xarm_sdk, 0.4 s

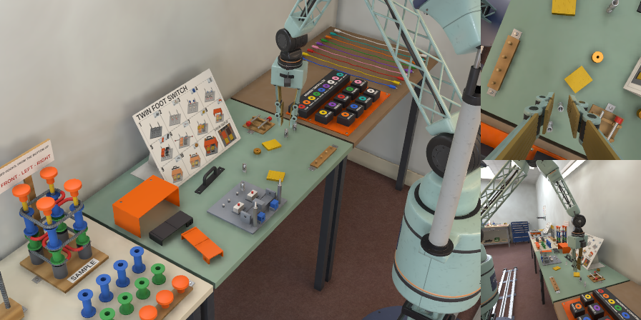R 725 -201 101, 0 1 -100, 95 31 0, 29. Base. Camera -326 1623 1443, 46 -66 -59, -82 -57 1
arm.set_servo_cartesian([724.7, -200.5, 101.0, 180.0, -0.7, 107.9])
arm.set_gripper_position(142)
base.move(0.0, 0.0, 0.0)

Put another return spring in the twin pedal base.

arm.set_servo_cartesian([736.0, -278.3, 83.0, 180.0, 0.4, 105.6])
base.move(0.0, 0.1, 0.0)
